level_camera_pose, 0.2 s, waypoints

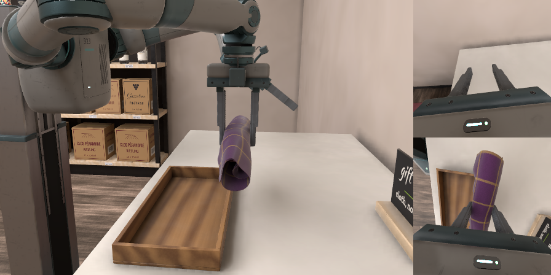R 67 201 781, 0 100 0, 99 0 -14, 55. L 293 197 1247, 79 62 -5, -6 0 -100, 60. Base. Camera 333, 0 24 97, 100 1 0
R517550445500600500599500486055 L573549562579562495494500400060 B500500500

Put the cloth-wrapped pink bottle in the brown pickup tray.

R505551433500600500599500483045 B500499500
